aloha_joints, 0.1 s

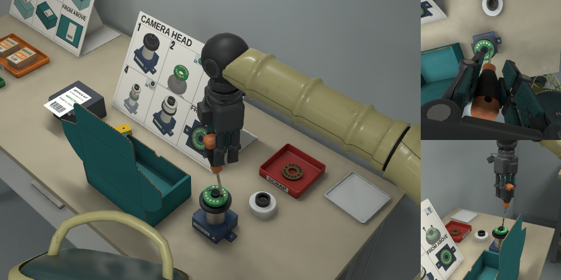R joints 121 12 90 95 -60 -93 -57, 592 180 1065, 1 1 -100, -62 -78 -1, 31. Torso joints 434. Camera -58 -207 1832, 60 39 -70, 54 -84 1
[2.108, 0.209, 1.577, 1.664, -1.040, -1.629, -0.997, 0.27, 0.434]

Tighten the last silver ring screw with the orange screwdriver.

[2.173, 0.205, 1.494, 1.660, -0.972, -1.576, -0.549, 0.20, 0.434]
